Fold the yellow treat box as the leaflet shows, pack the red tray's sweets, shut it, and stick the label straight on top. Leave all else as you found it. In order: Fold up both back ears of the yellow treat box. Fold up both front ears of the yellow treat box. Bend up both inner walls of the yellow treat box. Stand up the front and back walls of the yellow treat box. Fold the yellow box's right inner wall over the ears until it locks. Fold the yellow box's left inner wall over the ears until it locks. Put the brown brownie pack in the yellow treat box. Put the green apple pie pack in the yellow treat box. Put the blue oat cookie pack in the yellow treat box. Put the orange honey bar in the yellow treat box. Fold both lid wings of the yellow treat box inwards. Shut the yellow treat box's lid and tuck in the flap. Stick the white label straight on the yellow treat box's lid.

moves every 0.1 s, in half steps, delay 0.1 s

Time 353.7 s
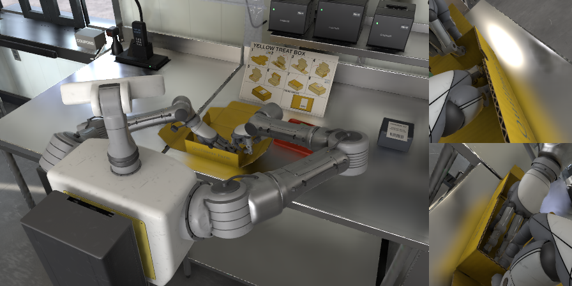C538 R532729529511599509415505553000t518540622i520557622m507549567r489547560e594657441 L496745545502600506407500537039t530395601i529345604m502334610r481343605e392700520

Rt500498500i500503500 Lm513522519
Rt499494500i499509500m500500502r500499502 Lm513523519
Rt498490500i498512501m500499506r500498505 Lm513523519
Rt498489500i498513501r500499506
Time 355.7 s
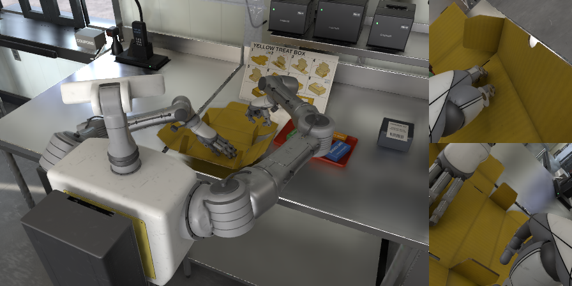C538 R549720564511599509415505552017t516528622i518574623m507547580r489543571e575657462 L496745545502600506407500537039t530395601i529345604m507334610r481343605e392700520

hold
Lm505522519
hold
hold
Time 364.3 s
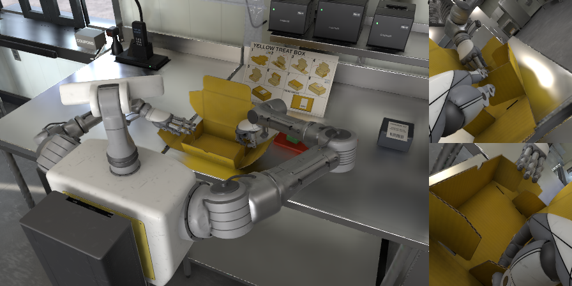C538 R536731541512598515410505543000t518542621i520556623m507548568r489546560e589660448 L459735561540592501414537536040t530395601i528344603m505334610r481343605e360700508

Rt502521491 L519522515483508510500i502502500
Rt502521491 L518522516484506509500i500503501
Rt502521491 L516524512490504507500
Rt502521491 L512526508i498503503
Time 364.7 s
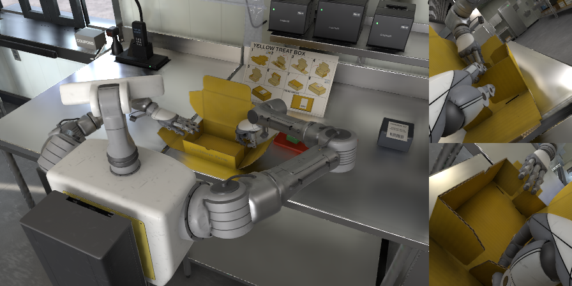C538 R536731541512598514410505543000t518542621i520556623m507548568r489546560e589659448 L463739564535593487414538536040t530395601i531344601m505334610r481343605e371699514

Rt502521491 L508528503i498503504
Rt502521491 L507530502504498504500
Rt502521491 L506528500i500505507r497503504
Rt502521491 Lr496505506
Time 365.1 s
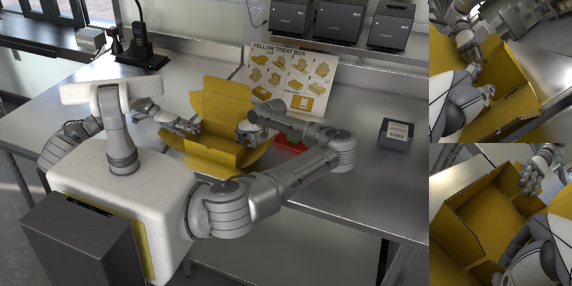C538 R536731541512598515410505543000t518542621i520556623m507548568r489546560e589660448 L464743565537592487415539536041t530395601i527342598m505334610r485338598e374701515

Rt502521491 Li503506509r496507509
Rt502521491 Li504507510r495506508
Rt502521491 Li504508511r494507508
Rt502521491 Li505509511r494508510
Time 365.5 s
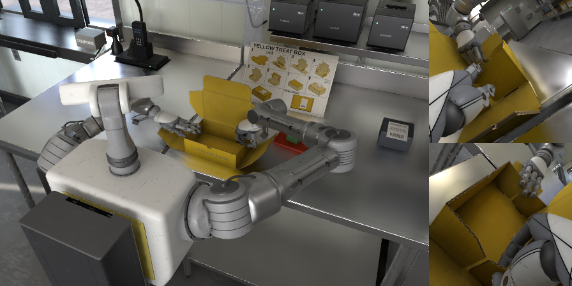C538 R536731541512598515410505543000t518542621i520556623m507548568r489546560e589660448 L464743565538592487415540535042t530395601i526340597m505334610r485338598e375702515

R502512496t501512496i502489494 Li506509512r493509511
R503502494t500501500i500499500 Li506509512
R504496496t500499500i500501500 Li507510512r492510512
R503498497 Li507512514r491511513
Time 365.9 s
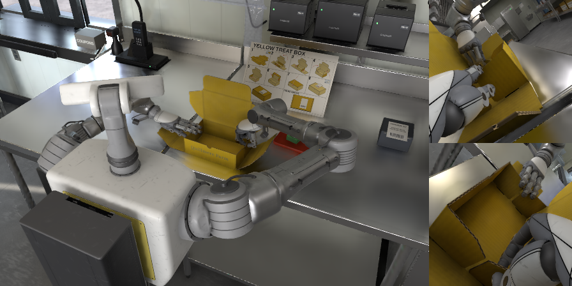C538 R536730541512598514410505543000t518542622i519557624m507548568r489546560e589659448 L465743566538591487416540536042t530395601i526340598m505334610r485339599e375702515

R500480497499502501500t500499499i500500499 L500518497i507514516r491512514
R499442496497504508500t500498499i500500499 L499520499504500510500i508513515r490513514
R499406499497506511500t499495500i500503499e507456493 Li508514515r490514515
R499392499495508513500t499492501i499508500m500498504r500498505e505448493 L497522497505500512500i509513513r492515516e507498505
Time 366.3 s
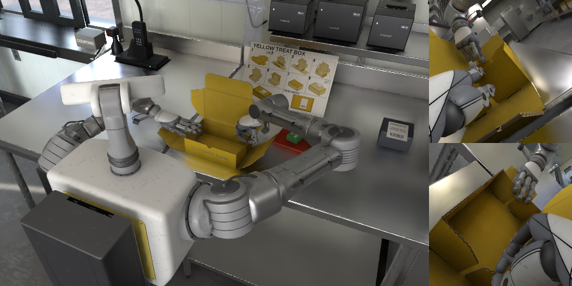C538 R536722540509599513410502545000t518540621i519558623m507548568r489546560e590657447 L465742566540591488416541536040t530395601i526343602m505334610r481340600e375702515

R503394492495508513500t499495501m500497505e508452488 Li510512512r493516516e504496504
R519404480495508513500m500498508r500500507e517460474 L497526497504500513500i510512512r494516516
R540424464495506513500t500501500m499500507r500499506 Li510513512r494517516
R563454448494506514500m499501506r500499506 Li510513512r495517516
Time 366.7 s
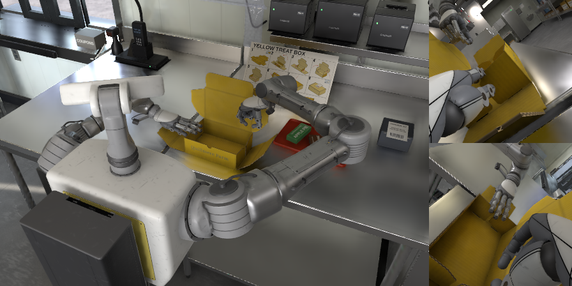C538 R538702537501600510413496549006t517534622i518566623m507546575r489545566e593647443 L465742566541591489417542536039t530395601i527344604m505334610r480342603e374702514

R578482434494508514500m500500502 Li510512511r495517516
R585494430495508513500m500501502e541500420 Li511512510
R572498443495506510500 Li511511510
R538500468 Lr495516515
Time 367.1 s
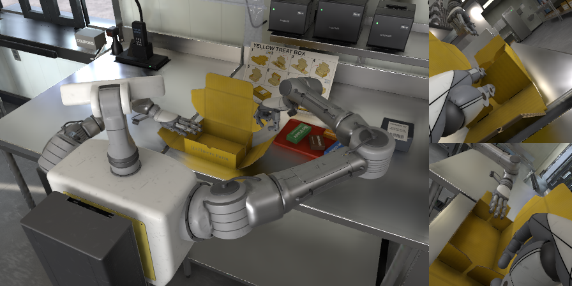C538 R553697524493599507416490554006t517535622i518567623m507546579r489544571e601645427 L466741566541591489417542536038t530395601i528346606m505334610r480343605e374702514

hold
Rm500500501 Li509511511
Lr496515514
hold
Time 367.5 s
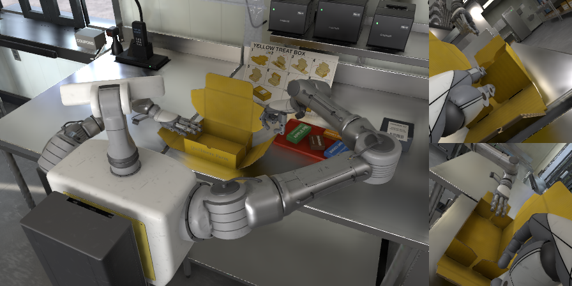C538 R556697521492599506417490555006t517535622i518567623m507547580r489544571e603645423 L465741566541590489417542536040t530395601i530344604m505334610r480344605e374702514

Li508513512
R500502503
hold
R500502503
Lr495515515
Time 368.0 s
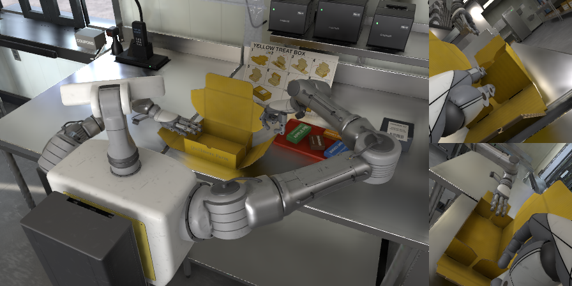C538 R556697522492599506417490555006t517535622i518567623m507547580r489544571e603645423 L466741566541591489417542536039t530395601i530345605m505334610r481344605e374702514

hold
Ri500500501 Li508511511
Rt499497503i499505504m500500503r500500501
Rt497486510i498518511m499502518r500498512 Lr494516515
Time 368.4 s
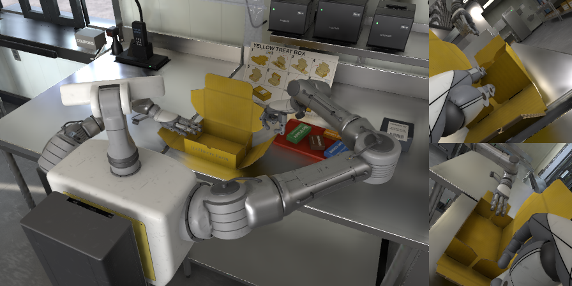C538 R556697522492599506417490555006t517535622i518567624m507547580r489544571e603645423 L465741566541590489417542536039t530395601i530345604m505334610r482343605e374702514

Rt494470513i500532512m498522543r499508538 Li507512511
Rt493461508i506534507m497555550r499545557 Li507511511
Rt495470501i506523501m500559535r499563546 Li507512511r493515514
Ri506513499m502540512r501558521 Lr493514513
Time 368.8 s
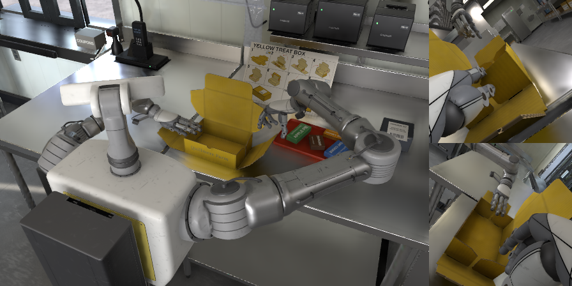C538 R556698522492599506417490555075t510501636i520603637m504581632r487565623e603645423 L465741566541590489417542536039t530395601i529345604m505334610r482344606e374702514

Rt499494498i503507498m502520500r501527502
Ri502503499r501513499 Lr493514512
R503502497500500503500t500499500i501500500m500499500r500501499
R535514479506498513500t500503500i500499499m500491500r500496499
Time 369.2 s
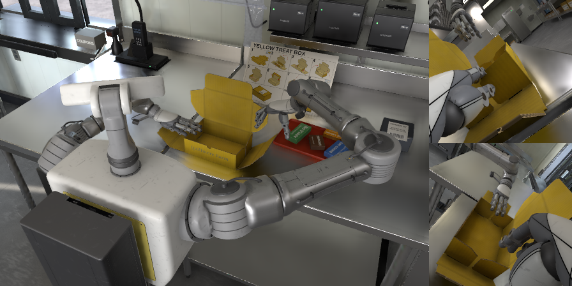C538 R556698522492599506417490555103t509491633i524609636m506612635r489610632e603645423 L465741566541590489417542536039t530395601i529345605m505334610r482344606e374702514

R571532457515496522500t501507500i500496499m500488500r500491499 Lr492514512
R584556453518496529500t502510500i500493499m500489500r500490500 Lr492515513
R570580464520496531500t502510500i500494499m500489500r500490500e512580454 Lr492514513
R535600487517496528500t502510500i500494499m500489500r500489500e499592482
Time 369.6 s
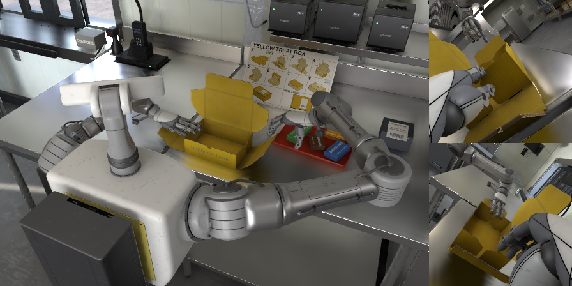C538 R568705515476596515419471551084t510499633i524602636m506598635r489600631e607654412 L465741566541591489417542536039t530395601i529345605m505334610r480345606e374702514

R501608510513498523500t502511501i500492500m500495500r500489500e488596508
R466578525509500519500t502511501i500490500m500495500r500495500e485572522 Li507511510r494515514
R445538531506500513500t501505500i500490500m500496500r500496500 Lr495515514
R436508534507500507500t500503500i500495500 Li507511511
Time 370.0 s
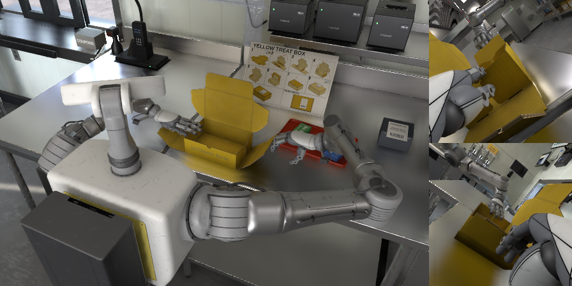C538 R567723517460589524424454546062t512512634i524592636m506589635r489589631e605671411 L466741566541591489417542536039t530395601i529346605m505334610r480343604e374702514

R433506534505500506500t500499500i501500500m500499500 Li507510510
R432498535505500509500t500506500i500497500m500498500 Lr495515515
R429490538505498512500t501514498i500493499m500496499e483516537 Li507511511
R432488538505496509500t501519497i499489499m500495499
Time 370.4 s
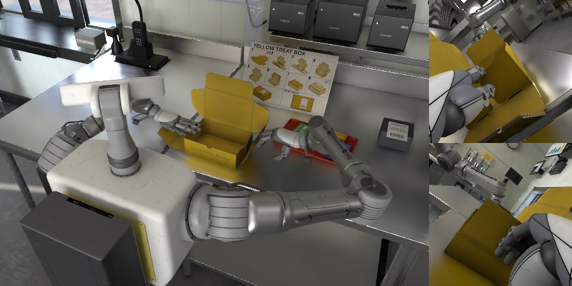C538 R553723524455585527427448544055t513515634i525588635m506586635r489587631e603676417 L466741566541591489417542536039t530395601i529345604m505334610r480343604e374702514

R435492535503496503500t499497500i500501500m500502500
R456496523m501505501 Lr496515515
Rm501506501
Rm501505500
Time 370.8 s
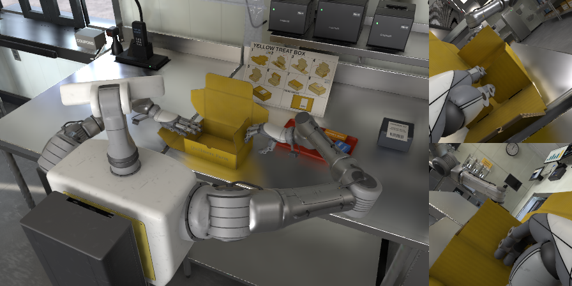C538 R542722530453584527427446542052t513518634i525585635m507586635r489587631e600678424 L465741566541591489417542536039t530395601i529345604m505334610r481342604e374702514

R500500500m500503500 Lr495515515
Li507512512r494515514
R497500503
R487498509497498494500 Lr494515514
R472496517493496490500m499501501 Lr494516514
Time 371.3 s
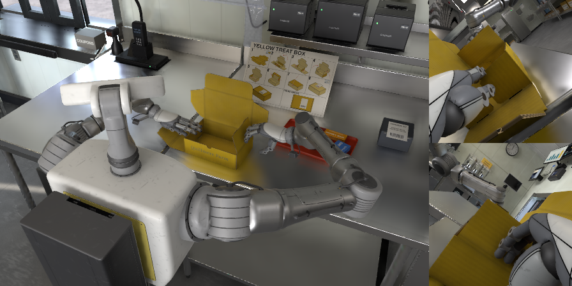C538 R542721530453584527427445542056t513515634i525586635m507588635r489587631e600678424 L465741566541591489417542536039t530395601i529344604m505334610r481343605e374702514

R462496524494496487500 Lr494516514
R458500525492496485500i500506501e485466546
R456504523490496480500i501507501
R458508522486496472500i501508501 Lr496515513
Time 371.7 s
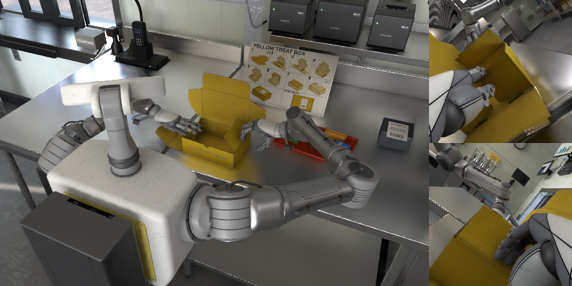C538 R537720533458588523422452542052t513515634i524582635m506585635r489587631e598673431 L466741566541591489417542536039t530395601i530345605m505334610r479345607e374702514

R459518521483496467500i501507501 Li503511511r498514513
R461528519480496464500i501508501 Li502511510r499514512
R469534517480496464500i500502500
R480534513482496465500i500498500 Li501511510r500513512
